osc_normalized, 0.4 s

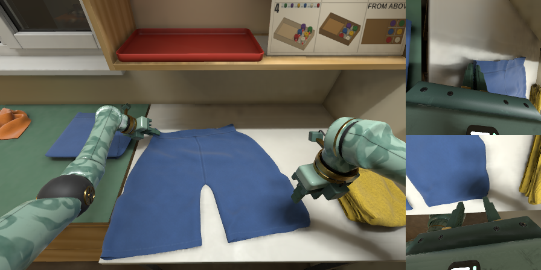R 368 -262 892, 1 -1 -100, 19 -98 1, 44. L 698 200 786, 41 -54 -74, -14 -84 53, 4. Base. Head 0 46. Camera 168 0 1322, 70 0 -72, 0 -100 0

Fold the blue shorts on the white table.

[0.000, 0.000, 0.000, 0.000, 0.000, 0.000, 0.21, 0.002, 0.008, 0.002, 0.000, 0.000, 0.006, 0.90, 0.000, 0.007, -0.006, 0.000, 0.000]
